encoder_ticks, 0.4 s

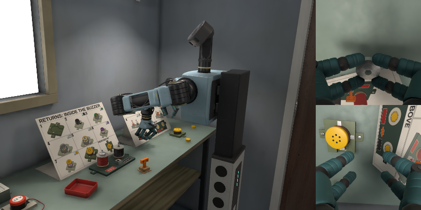R joints 83 75 -92 119 -96 83 -140, 406 -302 131, 0 0 -100, 100 9 0, 42, tips 19 -29 132, 19 29 131, -19 29 131, -19 -29 131. L joints 74 20 -98 101 -109 79 155, 388 8 44, 1 0 -100, 33 94 0, 8, tips 19 12 108, 19 -12 108, -19 -13 108, -19 12 108. Torso joints 719. Base. Camera -418 1177 622, 51 -82 -24, -84 -53 3
2988,2896,999,3402,950,2990,454,42,19,-29,132,19,29,131,-19,29,131,-19,-29,131,2886,2274,928,3198,812,2950,3810,8,19,12,108,19,-12,108,-19,-13,108,-19,12,108,719,0,0,2048

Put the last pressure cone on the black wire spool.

2987,2897,998,3402,949,2989,453,42,19,-29,132,19,29,131,-19,29,131,-19,-28,131,2948,2521,956,3352,874,2977,3736,0,18,7,104,19,-5,104,-19,-5,103,-19,5,102,720,0,0,2048
